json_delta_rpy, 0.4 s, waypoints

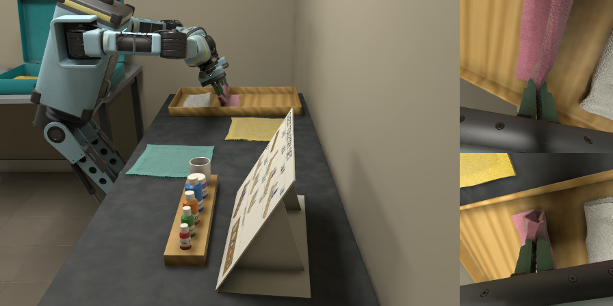R 559 -14 76, 40 -4 -92, -91 9 -40, 4. L 579 173 77, 40 -7 -91, -91 9 -41, 4. Base. Camera 527 -1906 624, 3 92 -40, 100 -4 -2

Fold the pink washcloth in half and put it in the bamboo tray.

{"right": {"position": {"x": -20.0, "y": 0.9, "z": -25.0}, "rotation": {"roll": -0.4, "pitch": -4.6, "yaw": 0.0}, "grip": 0.01}, "left": {"position": {"x": -20.0, "y": 0.9, "z": -25.0}, "rotation": {"roll": -0.5, "pitch": -4.8, "yaw": 0.1}, "grip": 0.01}, "base": {"forward": 0.1, "left": -0.1, "turn_left": 0.0}}
